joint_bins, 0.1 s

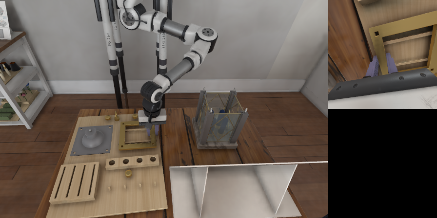R joints -68 83 108 116 105 77 -53, 653 75 26, 0 0 -100, 5 -100 0, 23. Torso joints 675. Base. Camera 1183 65 646, -74 8 -67, 8 100 3

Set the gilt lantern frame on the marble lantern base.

127 133 122 131 121 132 128 0 128 128 128 128
